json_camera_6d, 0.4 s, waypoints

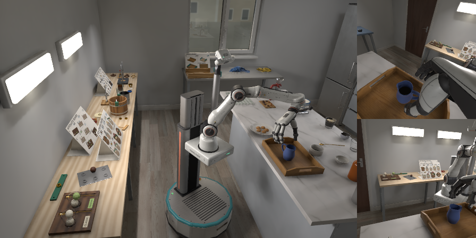R 749 141 1670, 12 99 10, -94 15 -32, 101, tips 21 6 177, 30 127 178, 6 128 178, -17 129 173, -39 130 154. Base. Camera 1242, 1 -88 -47
{"arm": {"position": [0.749, 0.141, 1.670], "rotation": [0.330, 0.050, -0.943, -0.936, 0.146, -0.320], "gripper": 0.101, "thumb": [0.021, 0.006, 0.177], "index": [0.030, 0.127, 0.178], "middle": [0.006, 0.128, 0.178], "ring": [-0.017, 0.129, 0.173], "little": [-0.039, 0.130, 0.154]}, "base": [0.000, 0.000, 0.000]}

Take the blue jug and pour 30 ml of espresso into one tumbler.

{"arm": {"position": [0.755, 0.184, 1.673], "rotation": [0.339, 0.049, -0.939, -0.932, 0.151, -0.329], "gripper": 0.087, "thumb": [0.021, 0.012, 0.177], "index": [0.030, 0.119, 0.178], "middle": [0.006, 0.120, 0.178], "ring": [-0.017, 0.122, 0.173], "little": [-0.039, 0.123, 0.155]}, "base": [0.000, 0.000, 0.001]}
